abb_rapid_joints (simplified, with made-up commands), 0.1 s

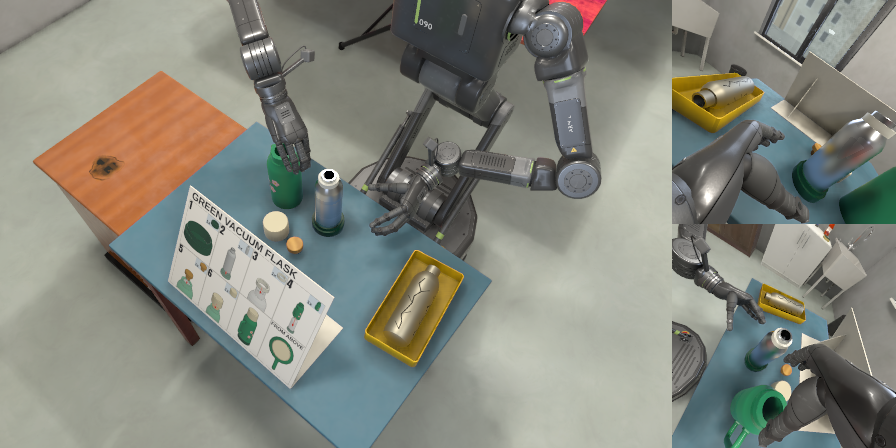R joints 96 44 -97 99 102 -58 -20, 466 -126 969, -6 -14 -99, 32 94 -15, 96, tips 15 -13 123, 21 104 125, 4 106 125, -13 107 122, -28 103 103. L joints 18 42 -75 115 130 59 -10, 397 70 815, 59 -72 -35, -77 -64 0, 96, tips 15 13 123, 21 -102 125, 4 -106 125, -12 -107 121, -27 -101 104. Torso joints 309. Base. Camera 1032 419 1926, -42 -30 -86, -62 79 2
T_ROB_R: MoveAbsJ [95.5,43.9,-97.2,98.7,101.9,-58.4,-19.6], v10, fine, tool0;
T_ROB_R: g_MoveTo 96.0;
T_ROB_R: Set_thumb [14.9,-12.6,122.9];
T_ROB_R: Set_index [21.3,103.7,124.9];
T_ROB_R: Set_middle [4.4,106.3,125.4];
T_ROB_R: Set_ring [-12.8,106.8,121.8];
T_ROB_R: Set_little [-27.9,103.4,102.8];
T_ROB_L: MoveAbsJ [18.3,41.5,-74.7,115.2,129.9,58.9,-10.5], v10, fine, tool0;
T_ROB_L: g_MoveTo 96.0;
T_ROB_L: Set_thumb [14.6,12.7,122.7];
T_ROB_L: Set_index [21.1,-102.3,125.3];
T_ROB_L: Set_middle [3.7,-106.0,125.5];
T_ROB_L: Set_ring [-12.3,-106.6,121.4];
T_ROB_L: Set_little [-27.4,-101.4,103.8];
Set_torso [308.7];
Set_base [0.0,0.0,0.0];

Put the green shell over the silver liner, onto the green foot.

T_ROB_R: MoveAbsJ [90.5,46.2,-91.8,93.7,112.9,-63.1,-43.4], v300, fine, tool0;
T_ROB_R: Set_thumb [15.0,-12.7,123.0];
T_ROB_R: Set_index [21.3,105.7,124.7];
T_ROB_R: Set_middle [4.4,106.5,125.4];
T_ROB_R: Set_little [-28.1,104.8,102.3];
T_ROB_L: MoveAbsJ [18.4,41.5,-74.7,115.3,130.0,58.9,-10.5], v10, fine, tool0;
T_ROB_L: g_MoveTo 95.9;
T_ROB_L: Set_thumb [14.7,12.8,122.7];
T_ROB_L: Set_index [21.2,-105.6,124.0];
T_ROB_L: Set_middle [4.5,-106.2,125.4];
T_ROB_L: Set_ring [-12.2,-106.7,121.3];
T_ROB_L: Set_little [-27.9,-103.9,102.5];
Set_base [0.1,0.0,0.0];
